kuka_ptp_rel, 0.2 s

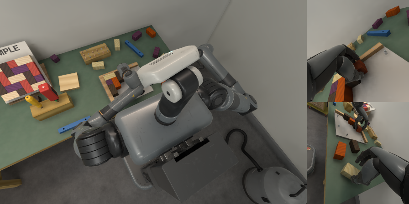R joints -32 52 22 130 85 -71 -44, 366 -370 62, 1 2 -100, 61 79 3, 45, tips 17 16 123, 26 78 125, 6 77 125, -13 40 67. L joints 26 20 -66 109 -17 -85 75, 494 -48 46, 23 0 -97, -97 1 -23, 33, tips 16 -22 123, 26 -72 125, 6 -72 125, -14 -42 57. Torso joints 663. Base. Camera -43 147 905, 30 -28 -91, -49 -87 10

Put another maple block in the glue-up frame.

R: PTP_REL {A1 0.11, A2 -0.84, A3 -2.69, A4 -1.76, A5 -1.62, A6 1.76, A7 -1.93}
R: GRIP(31.6)
R: SET_thumb({thumb_x -0.1, thumb_y 9.0, thumb_z -0.1})
R: SET_index({index_x -1.0, index_y -7.8, index_z 0.0})
R: SET_middle({middle_x 0.0, middle_y -8.7, middle_z 0.5})
L: PTP_REL {A1 -0.40, A2 0.27, A3 -0.39, A4 -0.45, A5 -0.44, A6 0.75, A7 0.56}
L: GRIP(34.9)
L: SET_thumb({thumb_x 0.0, thumb_y 4.2, thumb_z 0.0})
L: SET_index({index_x 0.0, index_y -4.0, index_z 0.0})
L: SET_middle({middle_x 0.0, middle_y -3.0, middle_z 0.0})
L: SET_ring({ring_x 0.0, ring_y 1.8, ring_z -0.1})
